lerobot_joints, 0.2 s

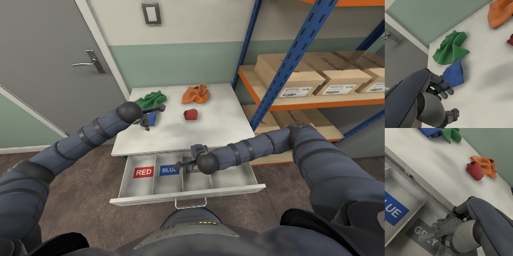R joints 62 30 -105 124 -164 85 -82, 394 -46 803, 0 0 -100, 99 11 0, 13, tips 15 31 125, 21 59 126, 4 58 126, -13 53 122, -27 54 109. L joints 51 41 -59 114 28 -93 71, 543 181 913, 0 0 -100, -97 -26 0, 28, tips 15 -26 125, 21 -68 125, 4 -68 125, -13 -68 122, -27 -70 109. Torso joints 702. Base. Head -5 52. Camera 125 -7 1406, 61 -5 -79, -9 -100 0
{"right_j1.pos": 62.1, "right_j2.pos": 30.2, "right_j3.pos": -105.3, "right_j4.pos": 123.7, "right_j5.pos": -163.9, "right_j6.pos": 84.9, "right_j7.pos": -81.7, "right_grip.pos": 13, "right_thumb_x.pos": 15.2, "right_thumb_y.pos": 30.9, "right_thumb_z.pos": 124.9, "right_index_x.pos": 20.6, "right_index_y.pos": 59.1, "right_index_z.pos": 125.5, "right_middle_x.pos": 3.6, "right_middle_y.pos": 58.3, "right_middle_z.pos": 125.6, "right_ring_x.pos": -12.8, "right_ring_y.pos": 53.2, "right_ring_z.pos": 121.6, "right_little_x.pos": -27.5, "right_little_y.pos": 54.4, "right_little_z.pos": 109.4, "left_j1.pos": 50.7, "left_j2.pos": 40.7, "left_j3.pos": -59.0, "left_j4.pos": 113.6, "left_j5.pos": 28.2, "left_j6.pos": -92.9, "left_j7.pos": 71.4, "left_grip.pos": 29, "left_thumb_x.pos": 15.0, "left_thumb_y.pos": -25.6, "left_thumb_z.pos": 124.6, "left_index_x.pos": 21.3, "left_index_y.pos": -68.2, "left_index_z.pos": 125.4, "left_middle_x.pos": 3.6, "left_middle_y.pos": -68.2, "left_middle_z.pos": 125.4, "left_ring_x.pos": -12.7, "left_ring_y.pos": -68.1, "left_ring_z.pos": 121.6, "left_little_x.pos": -27.3, "left_little_y.pos": -70.1, "left_little_z.pos": 109.4, "t1.pos": 701.6, "forward.pos": 0.0, "left.pos": 0.0, "turn_left.pos": 0.0, "pan.pos": -5.0, "tilt.pos": 52.0}

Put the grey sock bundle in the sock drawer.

{"right_j1.pos": 66.2, "right_j2.pos": 28.2, "right_j3.pos": -112.4, "right_j4.pos": 121.2, "right_j5.pos": -163.8, "right_j6.pos": 81.4, "right_j7.pos": -75.9, "right_grip.pos": 0, "right_thumb_x.pos": 15.3, "right_thumb_y.pos": 34.4, "right_thumb_z.pos": 124.0, "right_index_x.pos": 21.0, "right_index_y.pos": 57.6, "right_index_z.pos": 125.2, "right_middle_x.pos": 3.8, "right_middle_y.pos": 57.4, "right_middle_z.pos": 125.6, "right_ring_x.pos": -12.6, "right_ring_y.pos": 52.1, "right_ring_z.pos": 121.2, "right_little_x.pos": -27.4, "right_little_y.pos": 54.3, "right_little_z.pos": 109.4, "left_j1.pos": 50.7, "left_j2.pos": 40.7, "left_j3.pos": -59.1, "left_j4.pos": 113.7, "left_j5.pos": 28.2, "left_j6.pos": -92.9, "left_j7.pos": 71.4, "left_grip.pos": 28, "left_thumb_x.pos": 14.9, "left_thumb_y.pos": -25.7, "left_thumb_z.pos": 123.8, "left_index_x.pos": 21.4, "left_index_y.pos": -68.2, "left_index_z.pos": 125.4, "left_middle_x.pos": 3.5, "left_middle_y.pos": -68.4, "left_middle_z.pos": 125.5, "left_ring_x.pos": -12.6, "left_ring_y.pos": -68.4, "left_ring_z.pos": 121.3, "left_little_x.pos": -27.4, "left_little_y.pos": -70.2, "left_little_z.pos": 109.4, "t1.pos": 701.5, "forward.pos": 0.2, "left.pos": 0.0, "turn_left.pos": 0.0, "pan.pos": -4.9, "tilt.pos": 52.0}
